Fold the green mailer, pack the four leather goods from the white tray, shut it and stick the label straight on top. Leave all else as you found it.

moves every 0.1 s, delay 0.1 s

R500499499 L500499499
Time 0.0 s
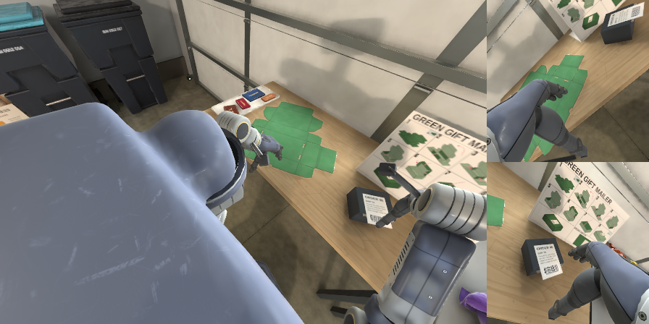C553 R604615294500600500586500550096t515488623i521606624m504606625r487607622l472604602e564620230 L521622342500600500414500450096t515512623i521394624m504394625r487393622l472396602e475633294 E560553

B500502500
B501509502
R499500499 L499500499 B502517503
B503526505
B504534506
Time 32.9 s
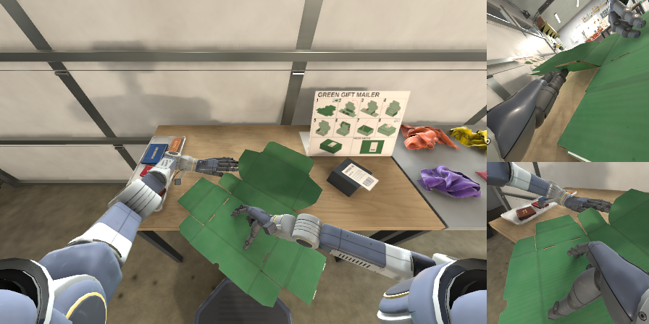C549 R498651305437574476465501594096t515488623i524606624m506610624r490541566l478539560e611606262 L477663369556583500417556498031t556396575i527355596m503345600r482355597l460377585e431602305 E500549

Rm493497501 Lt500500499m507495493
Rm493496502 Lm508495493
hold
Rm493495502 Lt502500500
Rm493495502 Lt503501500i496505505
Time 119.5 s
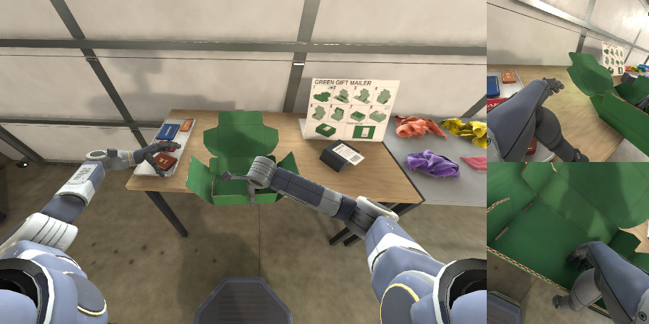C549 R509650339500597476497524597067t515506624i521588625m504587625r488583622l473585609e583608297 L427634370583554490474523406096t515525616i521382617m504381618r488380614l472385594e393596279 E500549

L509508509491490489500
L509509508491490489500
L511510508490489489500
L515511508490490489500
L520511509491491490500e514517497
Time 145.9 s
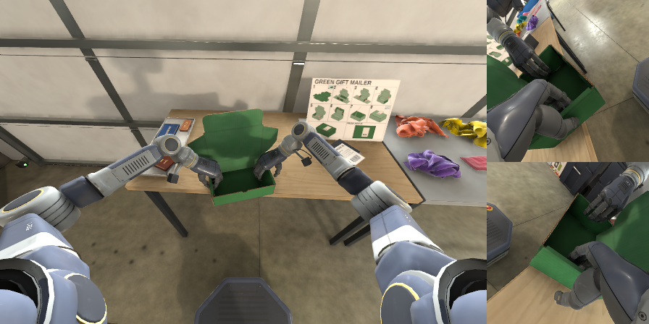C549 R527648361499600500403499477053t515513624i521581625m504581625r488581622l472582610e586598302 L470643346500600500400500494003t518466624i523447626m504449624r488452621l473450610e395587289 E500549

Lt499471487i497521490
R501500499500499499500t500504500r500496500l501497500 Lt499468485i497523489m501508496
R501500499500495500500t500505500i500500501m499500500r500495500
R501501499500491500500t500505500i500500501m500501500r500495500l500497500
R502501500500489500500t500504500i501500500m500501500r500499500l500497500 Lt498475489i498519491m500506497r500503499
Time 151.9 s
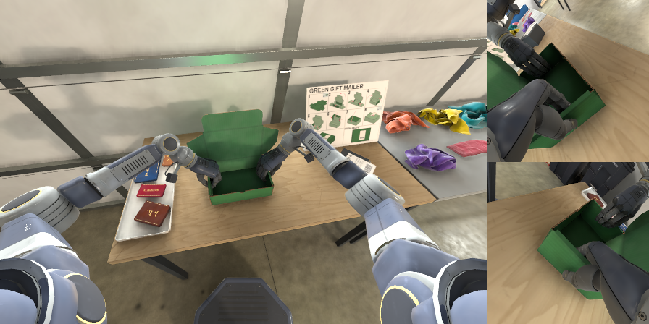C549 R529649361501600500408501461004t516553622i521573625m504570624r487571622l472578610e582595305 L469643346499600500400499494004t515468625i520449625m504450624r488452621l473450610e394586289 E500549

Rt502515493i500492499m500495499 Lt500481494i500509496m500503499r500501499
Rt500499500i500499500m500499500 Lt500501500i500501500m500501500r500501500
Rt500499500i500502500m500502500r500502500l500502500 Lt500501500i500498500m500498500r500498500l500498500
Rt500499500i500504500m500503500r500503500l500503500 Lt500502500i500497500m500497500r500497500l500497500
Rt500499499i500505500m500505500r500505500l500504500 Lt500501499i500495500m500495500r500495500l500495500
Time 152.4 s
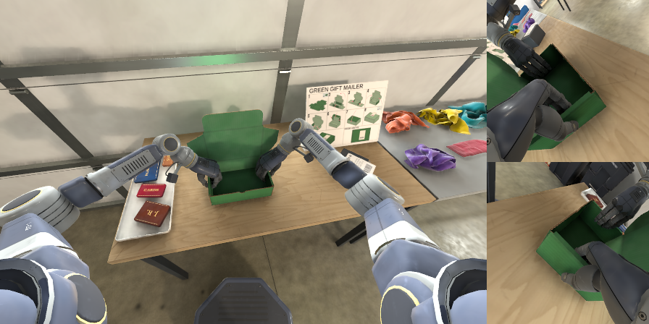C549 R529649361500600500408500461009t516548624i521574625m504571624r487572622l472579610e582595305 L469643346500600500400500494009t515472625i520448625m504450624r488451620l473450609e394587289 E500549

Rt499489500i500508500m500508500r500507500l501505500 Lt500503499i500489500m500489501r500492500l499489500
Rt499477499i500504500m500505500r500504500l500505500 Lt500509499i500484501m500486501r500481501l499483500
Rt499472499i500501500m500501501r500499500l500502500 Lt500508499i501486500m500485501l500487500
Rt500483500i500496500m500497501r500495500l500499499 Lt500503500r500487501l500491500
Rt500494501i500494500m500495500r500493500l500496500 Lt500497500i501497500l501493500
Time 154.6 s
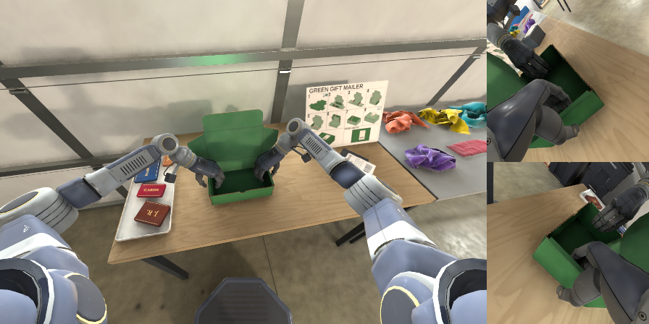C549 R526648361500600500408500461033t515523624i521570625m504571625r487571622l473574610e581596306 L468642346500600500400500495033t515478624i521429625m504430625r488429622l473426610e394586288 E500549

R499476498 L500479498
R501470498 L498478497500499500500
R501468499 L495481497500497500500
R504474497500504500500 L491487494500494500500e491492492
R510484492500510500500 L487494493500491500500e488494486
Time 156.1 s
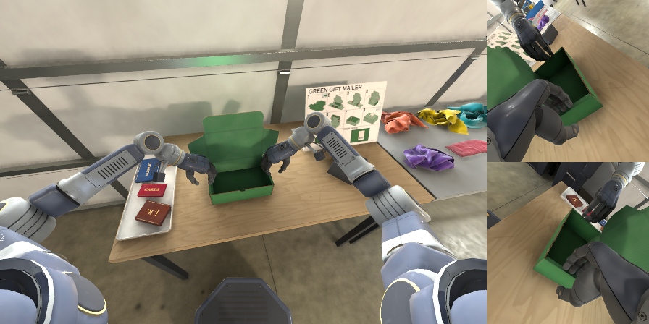C549 R532634358497600501402497483032t515523624i521569624m504569624r487571622l473574610e593597300 L463634345503600501402503482032t515478624i521431624m504430624r488429622l473426610e388585283 E500549

Ri501504502
R502508501i501505502m501503502 L497509500i500497502
R502498501 L497500500m500498502
R503487500500501497500 L500489499i500497502e498487504
R507475498501506499500i500501500 L506479496500499502500e498482506
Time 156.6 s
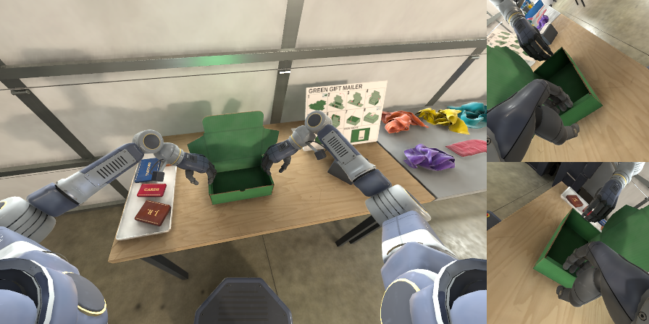C549 R532633357498600500402498483034t515523624i521572626m505572626r487571622l473574610e593597299 L462633344502600500402502482034t515478624i521429626m504428626r488429622l473426610e388584282 E500549

R513473496502511500500i500498499m499499499 L519478489501496501500i500501499m500501499
R518482495502515500500m499498499 L534488483501494501500
R521489496502517501500e517503481 L544497480500492501500
R522493497502518501500e517505478 L546501480500491500500i500501500
R523494496502518501500e515507477 L546502480500491500500
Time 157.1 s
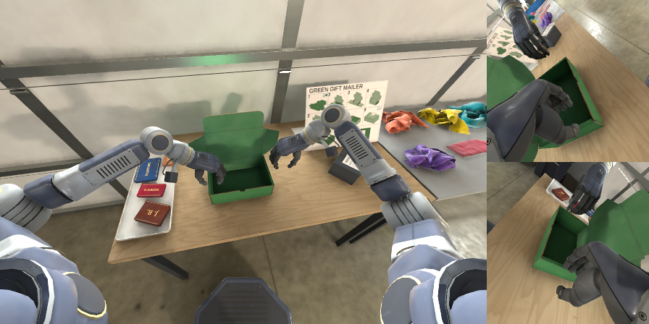C549 R540623356498600503400498505034t515523624i521571625m504571625r487571622l473574610e601596292 L475627338500600500403500474034t515478624i521429625m504429625r488429622l473426610e389578286 E500549

R524494494502518501500 L546502480500491500500
R530494491502517501500 L545501480500491499500
R536495488502517501500 L543501480500492499500e529499527
R540495485502516501500 L538501482500493500500
R543496482501514501500 L529501486500494500500
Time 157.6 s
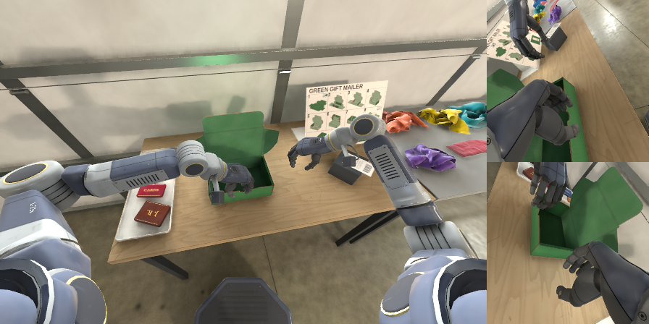C549 R556620352498600507407495538033t515523624i521571625m504571625r487571622l473574610e608601277 L500628327500600500409500459033t515478624i521430626m504429625r488429622l473426610e400575300 E500549

R544497481500512501500e510506466 L518501492500496499500
R544497481501512501500e508504467 L507500496
R544497481501513500500e505505469
R543497480501513501500e502505471
R544497481500512501500
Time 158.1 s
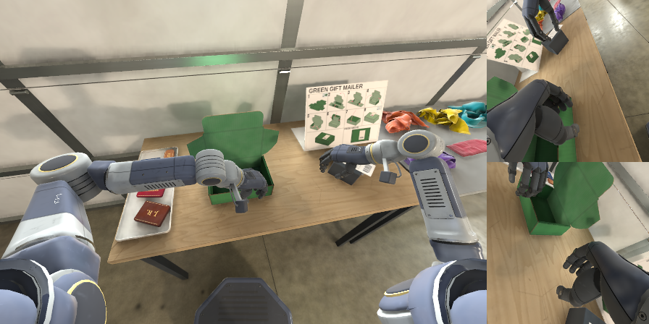C549 R580618343498599510420492560033t515523624i521571625m504571625r487571622l473574610e612606258 L509628324500600500411500454033t515478624i521430626m504429625r488429622l473426610e407577305 E500549

R544497481500512501500
R544497481501513501500
R544497481501513500500
R544497481501512500500e501498480 L499500499
R543497481501512501500e502496482
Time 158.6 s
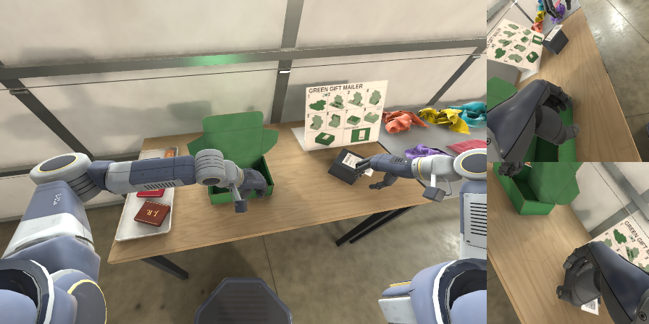C549 R605617333498599512437489577033t515523624i521571625m504571625r487571622l473574610e612608244 L509628324500600500411500454033t515478624i521430626m504429625r488429622l473426610e407577305 E500549

R539497483501511501500
R530497486500509500500
R518498491500506500500
R507499496
hold
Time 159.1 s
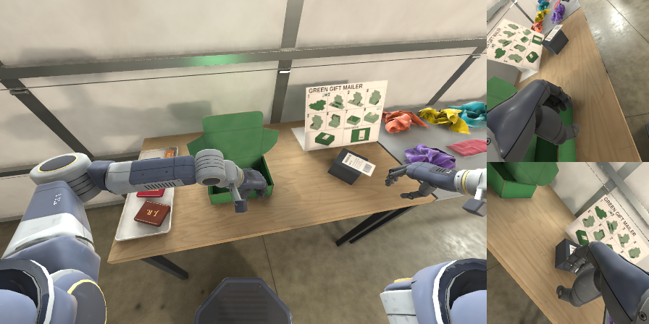C549 R624616325499599514453487587033t515523624i521571625m504571625r487571622l473574610e612607237 L509628324500600500411500454033t515478624i521430626m504429625r488429622l473426610e407577305 E500549

hold
hold
hold
L499500499
R498499500 L498500499
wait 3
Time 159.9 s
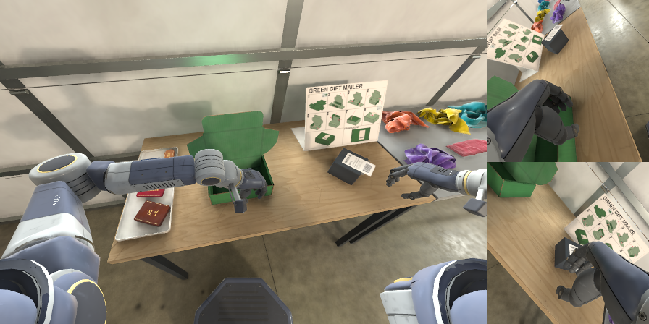C549 R624616325499599514453487587033t515523624i521571625m504571625r487571622l473574610e612607237 L509628324500600500411500454033t515478624i521430626m504429625r488429622l473426610e407577305 E500549

Lt500501500i500498500
Lt500508502i501489502m500494501r500505498l500501499
Lt500520502i502477502m500483502r501522485l502515495
Lt500529500i502474500m501472501r502532463l505530481
Lt500526497i502477496m502472499r502523454l506531463
Lm502481498r501508462l506518459
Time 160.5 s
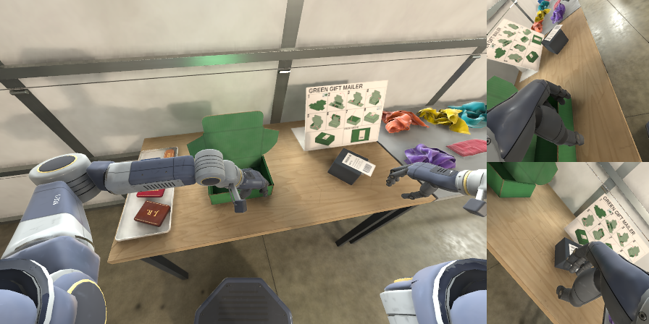C549 R624616325499599514453487587033t515523624i521571625m504571625r487571622l473574610e612607237 L509628324500600500411500454080t515501626i523404627m505407627r489458595l475451598e407577305 E500549

Ll501505471
Lr500500494l500500487
Lr500500498
Ll500500498 B502503503
B506514512
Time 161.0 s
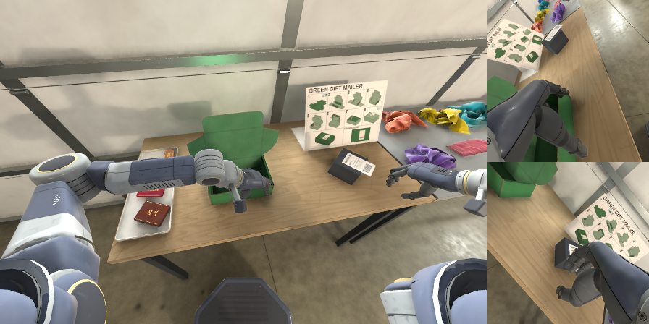C549 R624616325499599514453487587033t515523624i521571625m504571625r487571622l473574610e612607237 L509628324500600500411500454096t515512623i524399626m506394625r490460567l479461561e407577305 E500549

Ll500500499 B512529524
R494497501 B517541534
B520548540
B521550541
B519546537
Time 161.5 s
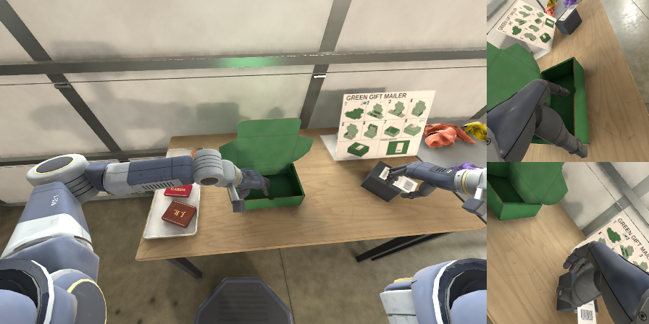C549 R623616326499599514453488587033t515523624i521571625m504571625r487571622l473574610e615607234 L508628324501600500411501454096t515512623i524399626m506394625r490460566l479461560e410577304 E500549

B515536530
B509522519
B503508508
hold
hold
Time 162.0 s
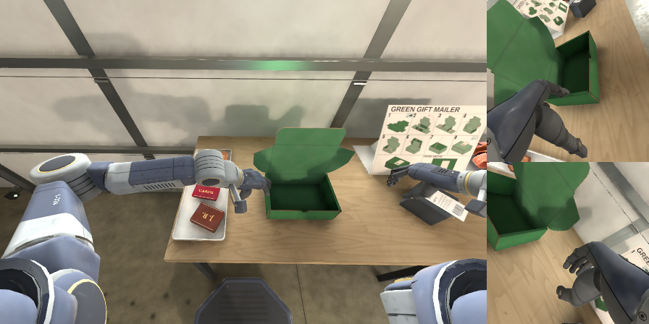C549 R625615325500599514453488587033t515523624i521571625m504571625r487571622l473574610e614607236 L510628323501600500411501454096t515512623i524399626m506394625r490460566l479461560e408577305 E500549

hold
hold
hold
hold
hold
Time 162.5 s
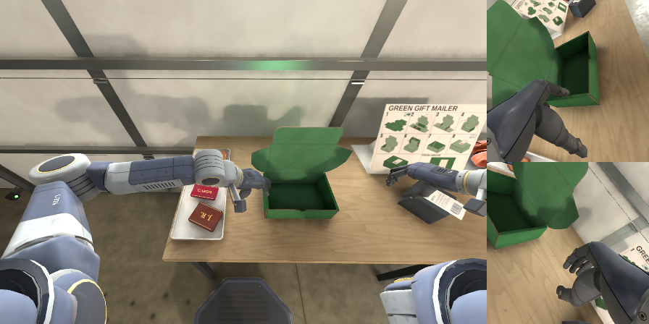C549 R624616325499599514453488587033t515523624i521571625m504571625r487571622l473574610e613607237 L509628324500600500411501454096t515512623i524399626m506394625r490460566l479461560e407577305 E500549

hold
hold
L489502498500496500500t500496501i500499500m500505500
L479505496500491500500t500492502i500501500r500500499l500500499
L471507495500486500500t500498501i500499500m500503500
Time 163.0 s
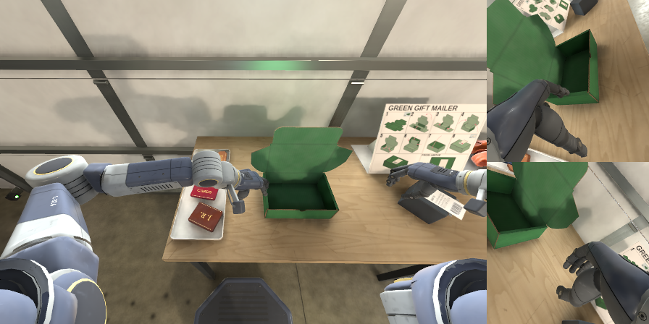C549 R624616325499599514453487587033t515523624i521571625m504571625r487571622l473574610e612607237 L506629323500600500413500450096t515510624i524399626m506396625r490460566l479461560e405577304 E500549

L466509494500484500500t500499500m500501500
L463510494500484500500t500501500l501500500e474509471
L463509494500483500500r500500501e476508470
L464509494500483500500e478509468
L464510494500483500500
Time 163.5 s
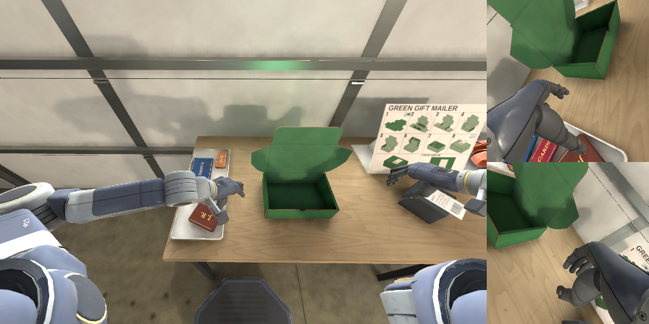C549 R624616325499599514453487587033t515523624i521571625m504571625r487571622l473574610e612607237 L487634321501600500433501426095t515508624i524398626m506398625r490460566l479461559e392582290 E500549

L464510494500483501500
L465509494500484501500
L469508495500487500500
L476506496499490500500
L487503498499494501500
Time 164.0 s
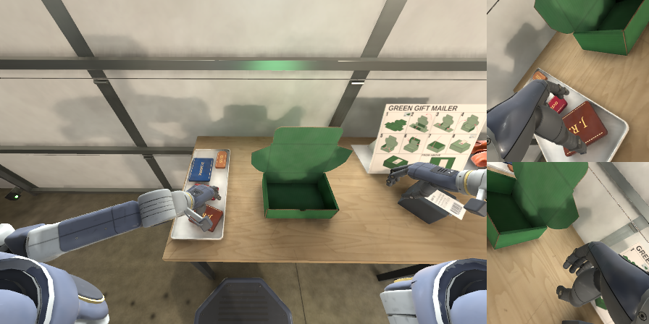C549 R624616326499599514453487587033t515523624i521571625m504571625r487571622l473574610e613607237 L469639318501600500456501410095t515508624i524398626m506398625r490460566l479461559e383588269 E500549

L496501499500498501500
hold
hold
L499507500
L498515500e500503497
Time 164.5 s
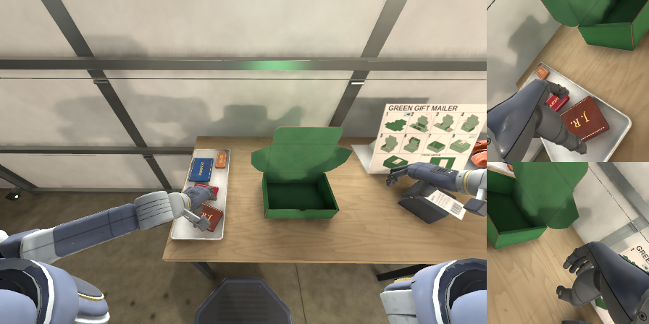C549 R624616326499599514453487587033t515523624i521571625m504571625r487571622l473574610e612607237 L467640318500600500460500409095t515508624i524398626m506398625r490460566l479461559e382588266 E500549

L497518500
L497517500
L498515500
L499512500501500499500
L499510499
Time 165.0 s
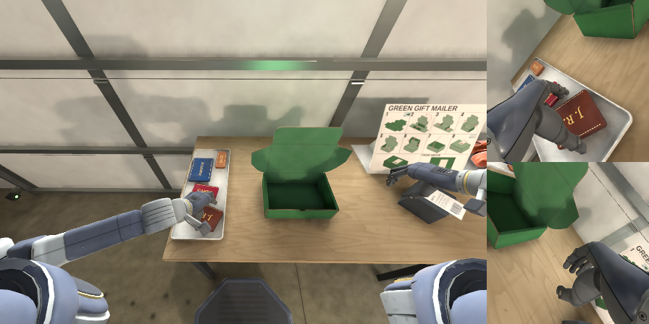C549 R624616326499599514453487587033t515523624i521571625m504571625r487571622l473574610e612607237 L466649318500600500460500409095t515508624i524398626m506398625r490460566l479461559e383591264 E500549

L500508499
L500505499
hold
L499501499
hold
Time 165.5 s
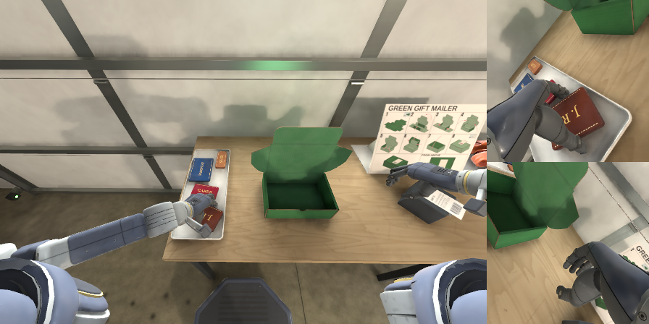C549 R624616326499599514453487587033t515523624i521571625m504571625r487571622l473574610e612607237 L466652319501600501460501409095t515508624i524398626m506398625r490460566l479461559e383593262 E500549

Lt500497500i500503500m500505500
Lt500496500
Lt500496500i500503500m500506500
Lt500495500i500503500m500506501
Lt500495500i500504500m500506501
Lt500495500m500506501
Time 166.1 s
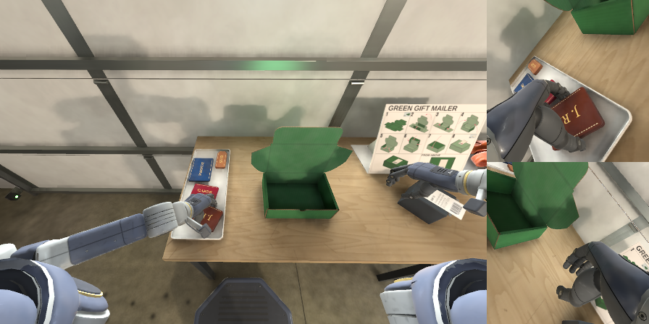C549 R624616326499599514453487587033t515523624i521571625m504571625r487571622l473574610e612607237 L466652319501600501460501409085t515503624i523403626m506403625r490460566l479461559e383593262 E500549

Lt500495500i500503500m500505500
Lt500499500i500503500m500505500
Li500499500m500505500
Lt500495500i501500500m500501500r500500499
Lt500490501i500502500m500503500r500500498l500499498
Lt500486501i500506501m500505501r500500497l500500497
Lr500500497l501500497
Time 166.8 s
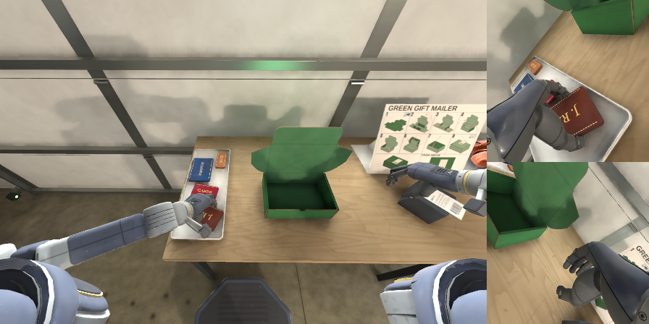C549 R624616326499599514453487587033t515523624i521571625m504571625r487571622l473574610e612607238 L466652319501600501460501409079t515499624i524405626m506405625r490460565l479461558e383593262 E500549

Lm500507500r500500497l501500497
Li499506500r500500497
Lm500507500r500500497l500500498
Lt501488500r500500497l500500498
L499499499
L499490499i500505501r500499497l500499498
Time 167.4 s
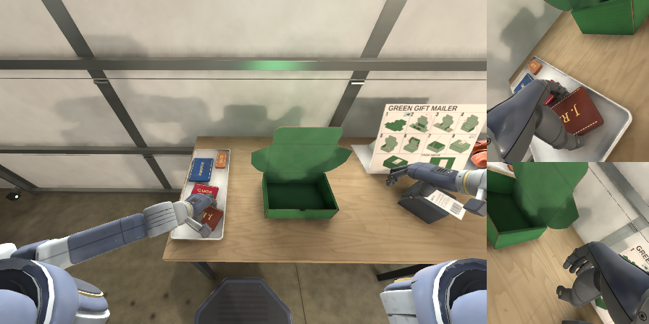C549 R624616326499599514453487587033t515523624i521571625m504571625r487571622l473574610e612607237 L466652319501600501460501409077t515498625i523406625m506406625r490460559l479461554e383593262 E500549

L501479499
L510473501500498500500
L522472503500496500500r500499499l500499499
L536476505500495500500e530516548
L546481507500493500500e545520558
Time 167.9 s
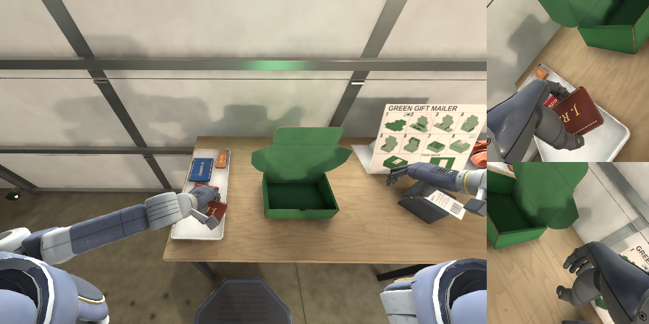C549 R624616326499599514453487587033t515523624i521571625m504571625r487571622l473574610e613607238 L473640320501600500463501407077t515498624i524406626m506406625r490459557l478459552e386593270 E500549

L551483507500492500500r499499499l500499499e556518558
L552483506501492500500e561512553
L551484505501492500500e564505546
L552486505500492500500e565499540
L553488505500492500500e565494532
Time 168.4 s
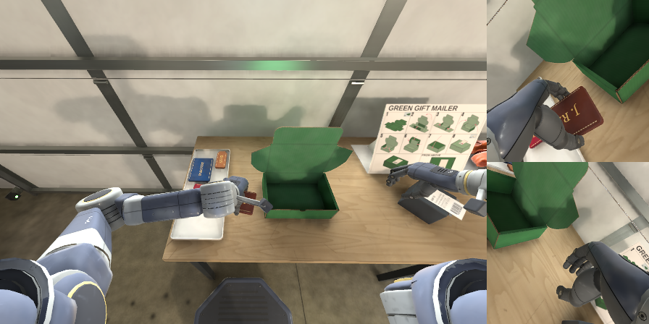C549 R624616325499599514453487587033t515523624i521571625m504571625r487571622l473574610e612607237 L501631324500600500478500402077t515497624i524406626m506406625r490458556l478458551e415601299 E500549

L553491504500493500500e564492524
L553494503501493500500e562491516
L554497502501492500500e561491509
L553499504500492499500e558489504
L551501507500494499500e553488500
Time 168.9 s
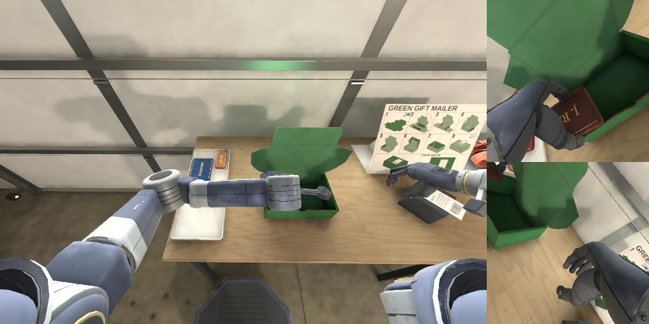C549 R624616325499599514453487587033t515523624i521571625m504571625r487571622l473574610e612607237 L530628327499600500494500400077t515497624i524406626m506406625r490458556l478458551e450597311 E500549

L544502515501496499500e542489497
L535504522501498500500e533489496
L525505524t499489501r500499500e522490497
L517504520e515493498
L509502511e507496499
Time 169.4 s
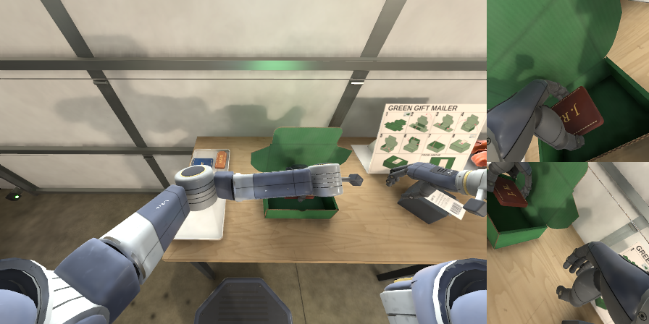C549 R623616325499599514453487587033t515523624i521571625m504571625r487571622l473574610e612607237 L550631337499600499500499400077t515498625i524406626m506406625r490458556l478458551e471591310 E500549

L502500503
hold
hold
L499499499500500499500
hold
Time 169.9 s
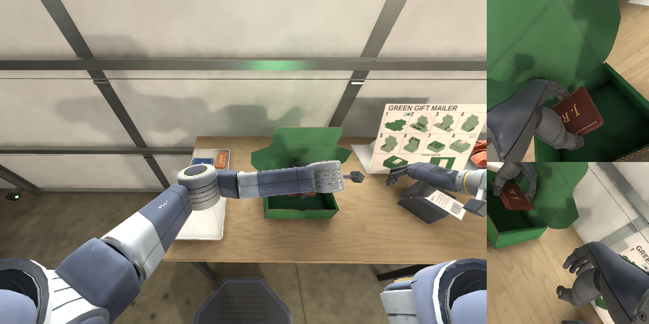C549 R623616325499599514453487587033t515523624i521571625m504571625r487571622l473574610e612607237 L552631339500600500499500400077t514498625i524406626m506406625r490457556l478458551e473589309 E500549

L499505499
L498515499
L498524499
L499531500
L500531499
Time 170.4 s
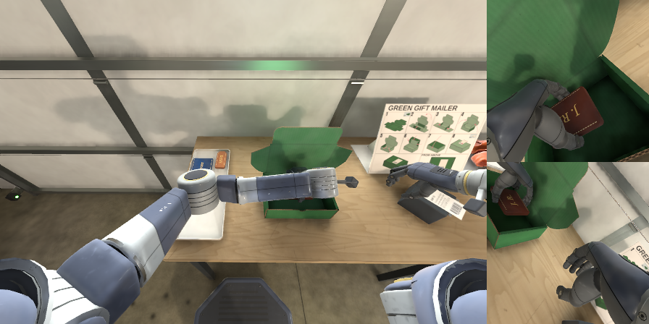C549 R623616325499599514453487587033t515523624i521571625m504571625r487571622l473574610e612607237 L552639339500600500499500400077t514498625i524406626m506406625r490457556l478458551e473593308 E500549

L499524498t501488500
L499517499e501504498
L499515499e502502498
L499510499
L499504499
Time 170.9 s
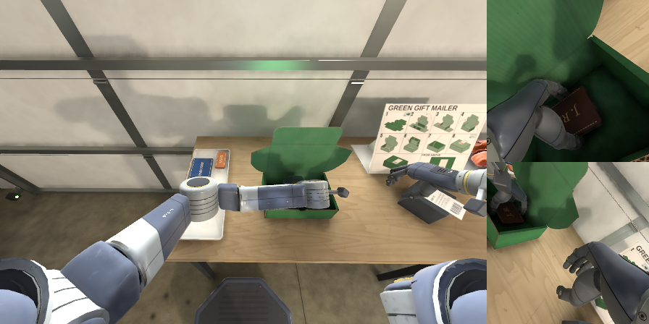C549 R623616325499599514453487587033t515523624i521571625m504571625r487571622l473574610e612607237 L552652339500600500499500400077t515498625i524406626m506406625r490457556l478458551e472597306 E500549

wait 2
Lt500491500i500504500m500505500
Lt500497500i500501500m500502500
Lt500501500i500499500m500499500
Lt500502500i500498500m500498500
Lt500503500i500497500m500496500
Lt500503500i500496500m500495500
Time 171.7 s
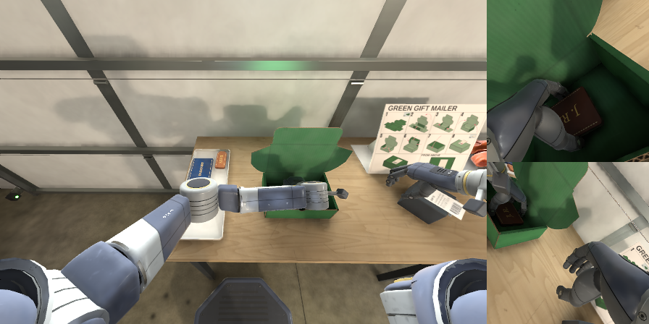C549 R624616325499599514453487587033t515523624i521571625m504571625r487571622l473574610e612607237 L552652339500600500499500400081t515500624i524404626m506405625r490457556l478458551e473598305 E500549

Lt500505500m500494500r500500503l501502504
Lr500501504l500501503
Lt500503500m500496501r500502507l501502506
Lr500501504l500501503
Lr500499503l500500503
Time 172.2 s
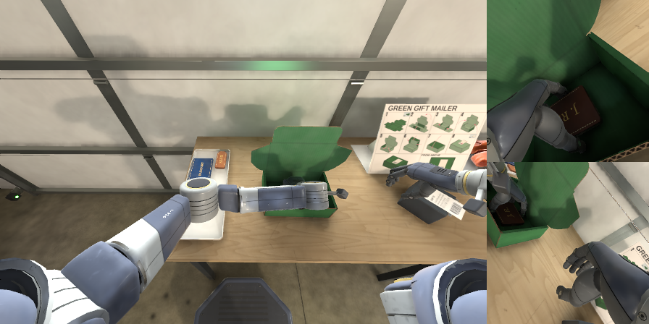C549 R624616325499599514453487587033t515523624i521571625m504571625r487571622l473574610e612607237 L552652339500600500499500400092t515506624i524401626m506399625r490459562l478460556e473598305 E500549

Lr500500502l500500502
Li500499500r500500502
hold
Lm500501500r500501501l501500501
L499499499r500501501
L499490499m500502500
L499478499r500500501l500501501
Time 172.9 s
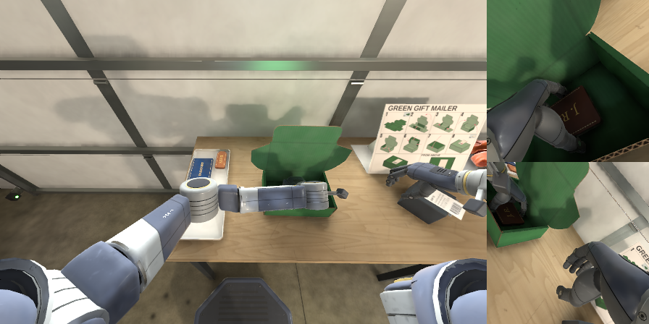C549 R624616325499599514453487587033t515523624i521571625m504571625r487571622l473574610e612607237 L552652339500600500499500400093t515507624i524400626m506398625r490459565l479460559e472598305 E500549

L500465499
L498458498
L492459492e497485509
L485466484e491489509
L474478476
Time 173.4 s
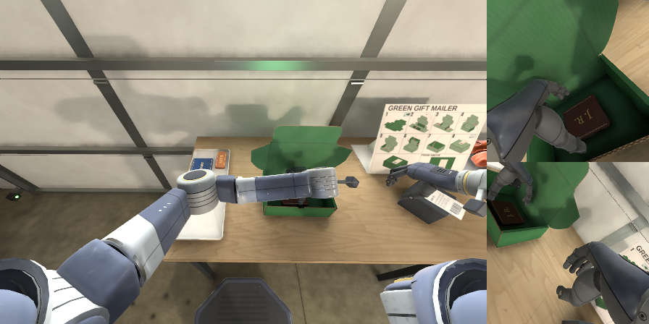C549 R623616325499599514453487587033t515523624i521571625m504571625r487571622l473574610e612607237 L551634337500600500499500400092t515507624i524400626m506399626r490460566l478461560e471592309 E500549

L463490472
L454497479500502501500
L449499488500503501500e455512501
L448500494500503500500e451509499
L448501496499503500500e449509495
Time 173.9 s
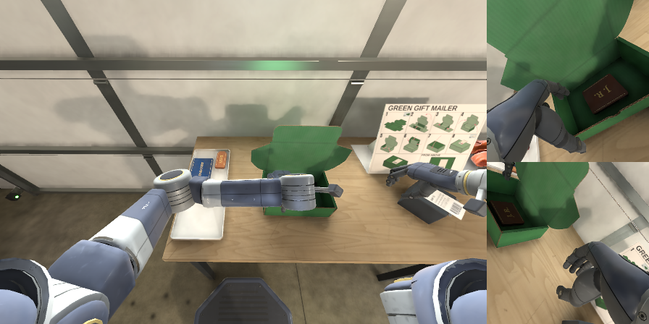C549 R624616325499599514453487587033t515523624i521571625m504571625r487571622l473574610e612607237 L531628327500600501497501400092t515507624i524400626m506399626r490460566l478461560e454596311 E500549

L448501499499503501500e448509490
L448501503500503501500e446506486
L449502508500503500500e445504482
L450503512500503500500e446502477
L451505515500503501500e449500473
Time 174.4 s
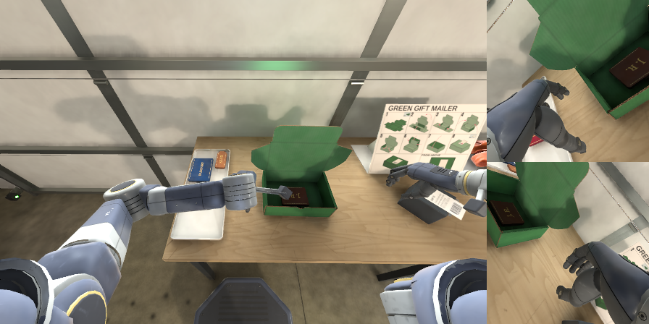C549 R624616325499599514453487587033t515523624i521571625m504571625r487571622l473574610e612607237 L503629328501600500491500400092t515507624i524400626m506399626r490460566l478461560e424600304 E500549

L451507517500503501500e453499468
L453511518499503500500e457500465
L454513519500503500500e462499464
L455515519500503500500e468498465
L458515518500502500500e475497468
